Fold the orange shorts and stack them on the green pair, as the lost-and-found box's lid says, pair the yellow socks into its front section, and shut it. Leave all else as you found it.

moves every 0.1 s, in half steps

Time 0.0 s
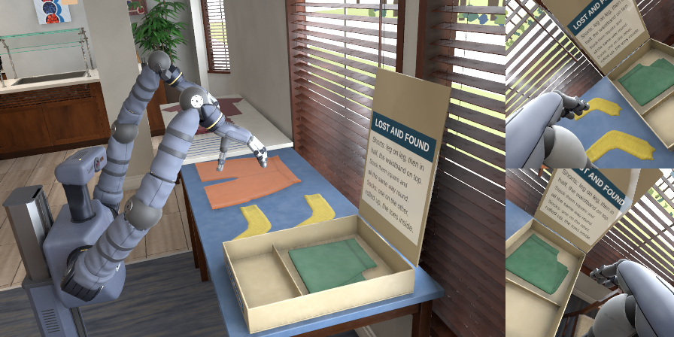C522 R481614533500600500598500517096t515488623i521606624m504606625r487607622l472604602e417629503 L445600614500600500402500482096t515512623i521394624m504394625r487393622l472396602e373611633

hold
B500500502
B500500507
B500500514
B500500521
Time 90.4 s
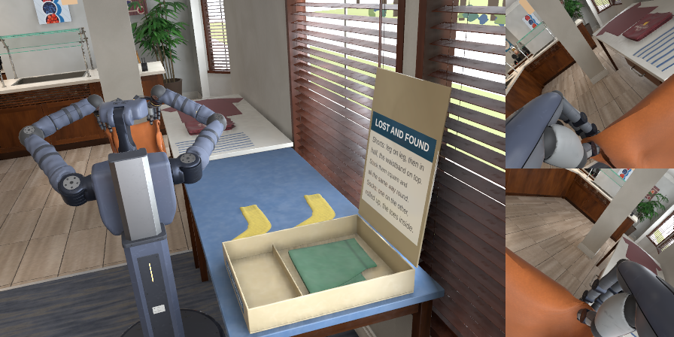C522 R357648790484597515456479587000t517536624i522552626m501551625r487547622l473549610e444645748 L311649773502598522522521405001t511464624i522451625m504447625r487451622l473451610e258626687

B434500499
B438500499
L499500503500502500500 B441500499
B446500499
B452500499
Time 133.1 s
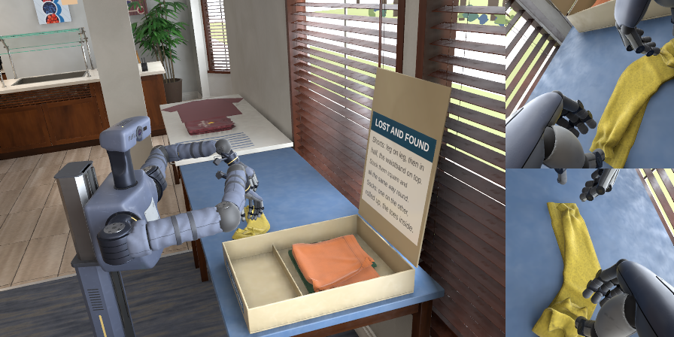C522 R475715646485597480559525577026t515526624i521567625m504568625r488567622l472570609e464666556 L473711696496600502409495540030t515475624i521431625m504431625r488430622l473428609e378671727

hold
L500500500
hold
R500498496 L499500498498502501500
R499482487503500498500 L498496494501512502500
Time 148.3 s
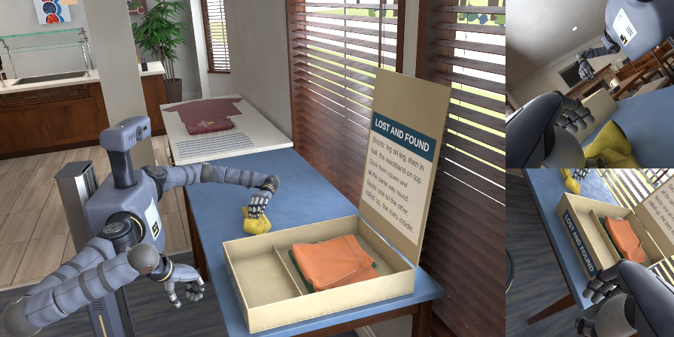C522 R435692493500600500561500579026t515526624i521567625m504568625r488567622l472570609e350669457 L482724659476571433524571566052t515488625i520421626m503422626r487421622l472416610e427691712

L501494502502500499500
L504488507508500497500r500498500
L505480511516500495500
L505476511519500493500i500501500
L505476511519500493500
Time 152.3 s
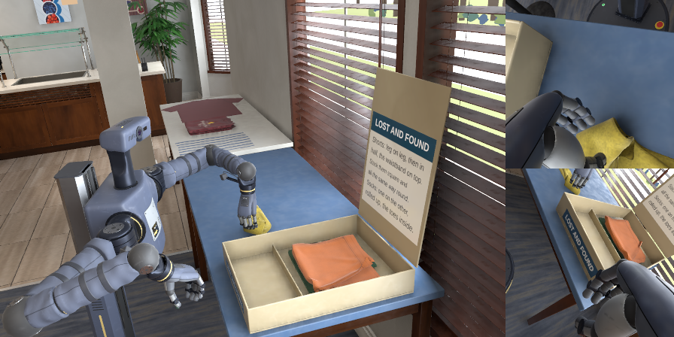C522 R436692493500600500561500579026t515526624i521567625m504568625r488567622l472570609e350669457 L477719647522583552532444576044t515482624i521423625m504423625r487422622l472419609e439669707

L500526500507498496500
L498526501508500497500
L499524503506500498500
L503520505
L503518508
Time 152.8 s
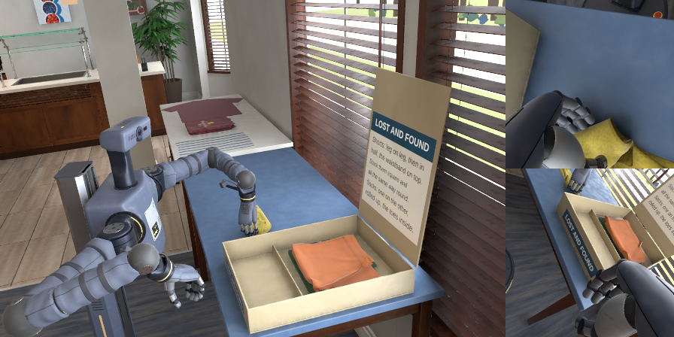C522 R436692493500600500561500579026t515526624i521567625m504568625r488567622l472570609e350669457 L478726648523579556530439573046t515484624i521423625m504422626r487422622l472419609e440672706

L503514508
L503510508
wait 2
Lm500500499
hold
L501500502t500496500i500504500m500505499r500504500l500504500
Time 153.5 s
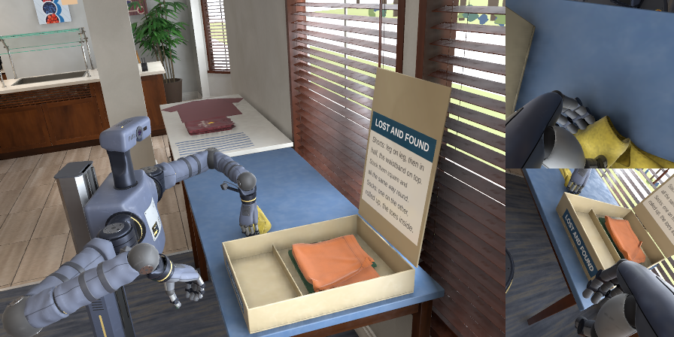C522 R435692493500600500561500579026t515526624i521567625m504568625r488567622l472570609e350669457 L478728649523579556530439573046t515484624i521423625m504423625r487422622l472420609e439673707

Lm500504500r500505500l500505500
L501502502i500505500m500504500r500505500l500505500
Lt500497500i500504500m500504500r500505500l500505500
L500504500t500497500i500504500m500504500r500505500l500505500
Li500504500m500504500r500505500l500505500
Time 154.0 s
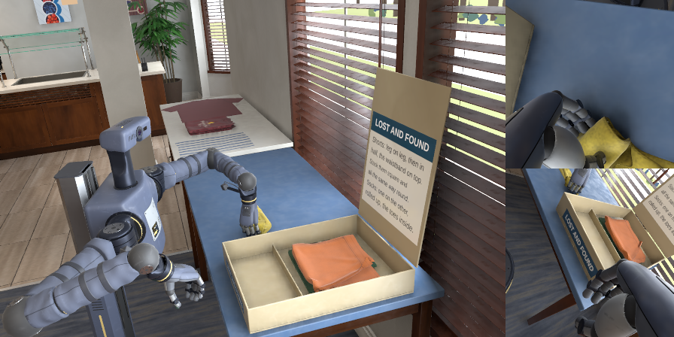C522 R435692493500600500561500579026t515526624i521567625m504568625r488567622l472570609e350669457 L479729649523579556530439573034t516478624i521430625m504430625r487430622l472428609e439673707

L499502503t500497500i500504500m500504500r500505500l500505500
L499502503t499497500i500504500m500504500r500505500l500505500
Lt499497500i500504500m500504500r500506500l500505500
L501502502t500497500i500504500m500504500r500506500l500505500
L501504502t500496500i500504500m500504500r500506500l500505500
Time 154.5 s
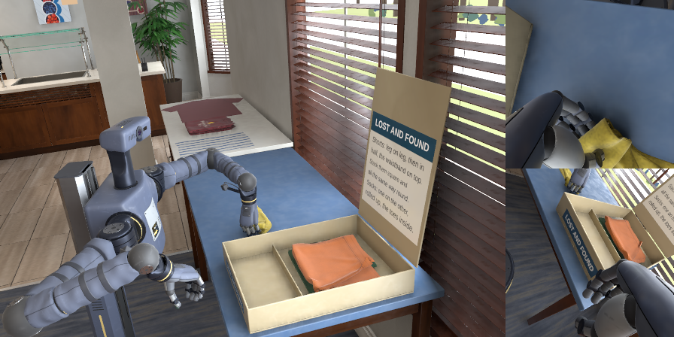C522 R435692493500600500561500579026t515526624i521567625m504568625r488567622l472570609e350669457 L479729650523579556530439573024t515475624i521436625m504436625r487438622l472436609e439673707

Lt500496500i500504500m500504500r500506500l500505500
L500502500t500496500i500505500m500504500r500506500l500505500
L501502502t500496500i500505500m500504500r500506500l501506500
L501504502t500496500i500505500m500504500r500506500l501506500
Lt500495500i500505500m500504500r500506500l500506500
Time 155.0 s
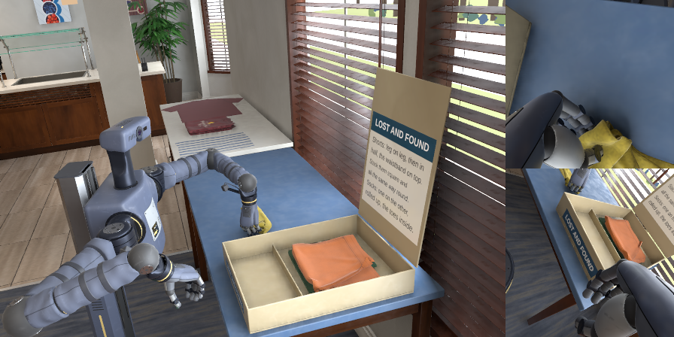C522 R435692493500600500561500579026t515526624i521567625m504568625r488567622l472570609e350669457 L479730650523579556530439573012t515469624i521442625m504442625r487447622l473444609e439673707

L500502500t500495500i500505500m500504500r500506499l500505500
Lt500495500i500506500m500504500r500505499l500505500
Lt500494500i500506500m500504500l500504500
Lt500493500i500507499m500505500
Lt500491499i500508498m500505500
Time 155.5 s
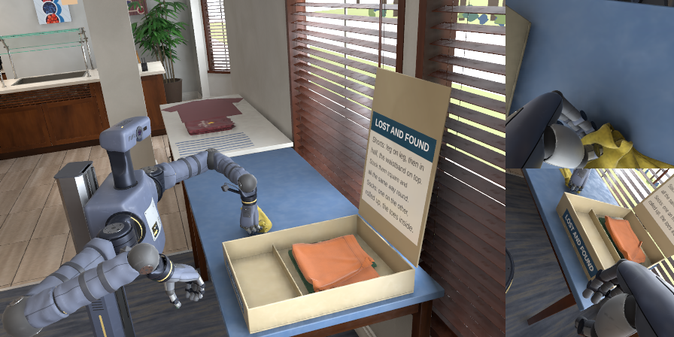C522 R435692493500600500561500579026t515526624i521567625m504568625r488567622l472570609e350669457 L479731650523579556530439573006t515467626i521447626m504447626r487453621l472451609e439673707

Lt500496499m500506500
Li500504499m500506499
Lt501477493i498511496m500505497
Lt504461484i497519492m501508495
Lt506451474i497525487m501511492
hold
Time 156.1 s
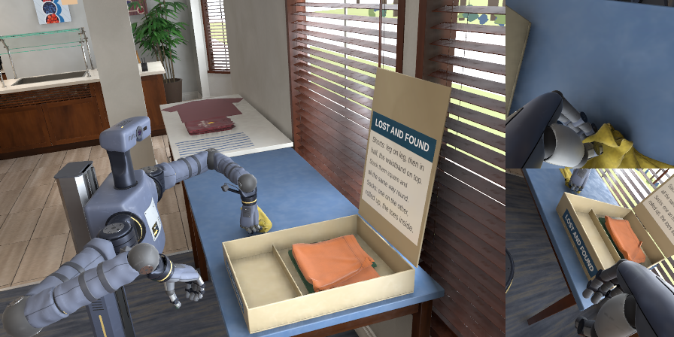C522 R435692493500600500561500579026t515526624i521567625m504568625r488567622l472570609e350669457 L479730650523579556530439573002t515466626i521449626m504449626r487453621l472451609e439673707

hold
hold
hold
L500494504494500502500t506454474i497527486
L502486506487498506500
L502482506483498506500
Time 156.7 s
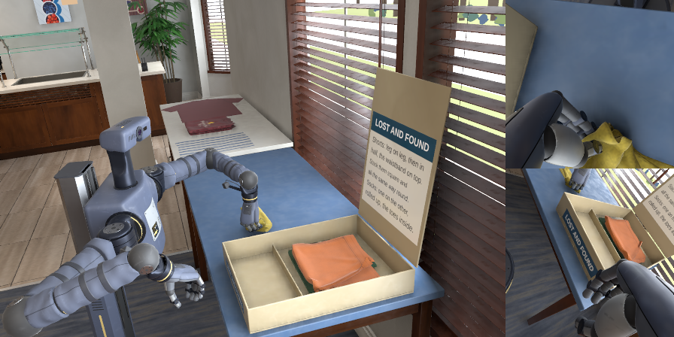C522 R435692493500600500561500579026t515526624i521567625m504568625r488567622l472570609e350669457 L479729651521583551531445577001t515465625i521447626m503449625r487453621l472451609e437673708

L504482507483498506500
L504482509481498507500
L504482509479496509500
L505482511478494507500
L506484513478492507500
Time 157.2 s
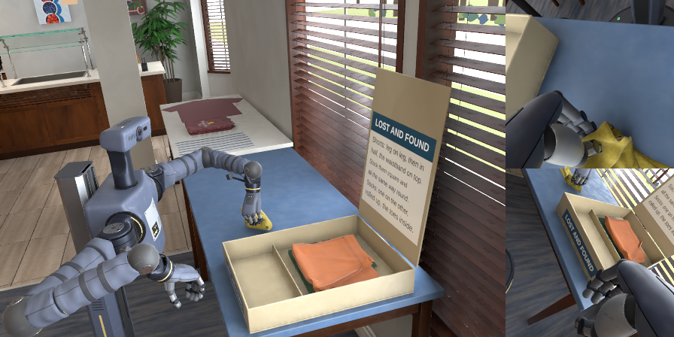C522 R436692493500600500561500579026t515526624i521567625m504568625r488567622l472570609e350669457 L480724653513593535531463587001t515464625i522447627m503449626r487453621l472451609e432673712

L507484515477490508500e478496514
Re502502499 L508484516475490506500m502513493e475492516
L509484518475490506500e475498516
L509484521475490506500
L510486522474490507500
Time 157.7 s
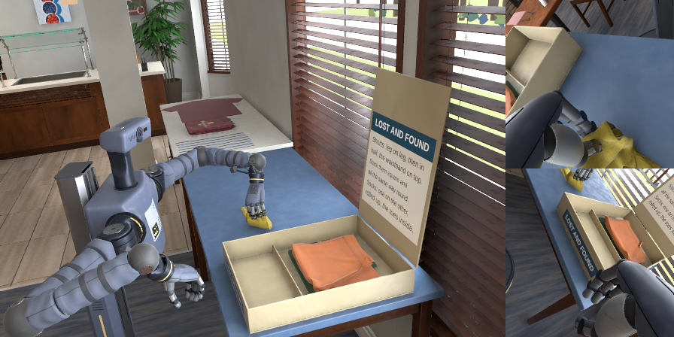C522 R435692493500600500561500579026t515526624i521567625m504568625r488567622l472570609e351670457 L482720657504599513524487596001t516464625i522446627m507448626r487453621l472451609e425673717

L505490523474488507500t505455475
L504492524473488506500
L504494524473488503500
L502496525473488503500
L500494526472488504500
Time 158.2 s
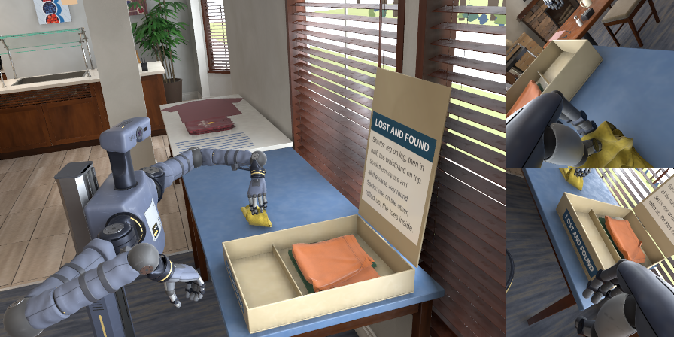C522 R436692493500600500561500579026t515526624i521567625m504568625r488567622l472570609e351670457 L483718662499599487513513598001t516463625i522445627m507447627r487453621l472451609e418675720

L500496526472488504500
L500498526473488503500
L500498526473488503500
L498500527473488503500
L497502525474488500500
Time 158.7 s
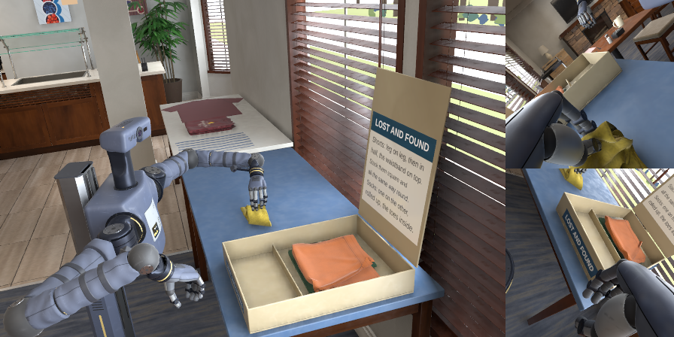C522 R436692493500600500561500579026t515526624i521567625m504568625r488567622l472570609e351670457 L483717668499593464502536593001t515462625i522445627m507446627r487453621l472451609e411677723

L496504527473490498500
L495506525473490498500
L496508524476490499500
L495508522476490499500
L495508522476492499500
